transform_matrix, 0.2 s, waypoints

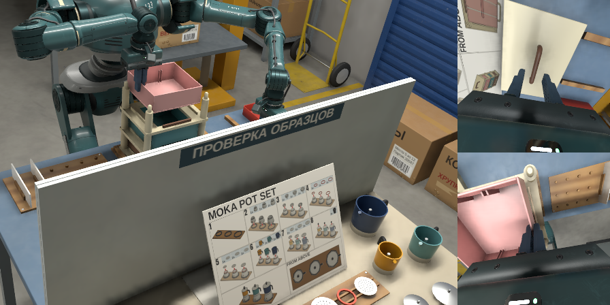R 342 -81 266, -1 -1 -100, 1 -100 1, 3. L 517 302 94, 1 0 -100, -100 -1 -1, 36. Base. Camera 1571 -776 1067, -61 54 -58, 58 80 14
right matrix: 1.000 0.005 -0.006 0.342 0.005 -1.000 -0.014 -0.081 -0.006 0.014 -1.000 0.266; gripper: 0.003
left matrix: 0.007 -1.000 0.008 0.517 -1.000 -0.007 -0.004 0.302 0.004 -0.008 -1.000 0.094; gripper: 0.036
base: 0.000 0.000 0.000

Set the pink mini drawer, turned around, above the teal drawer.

right matrix: 1.000 0.005 -0.006 0.341 0.005 -0.999 -0.031 -0.080 -0.006 0.031 -0.999 0.240; gripper: 0.000
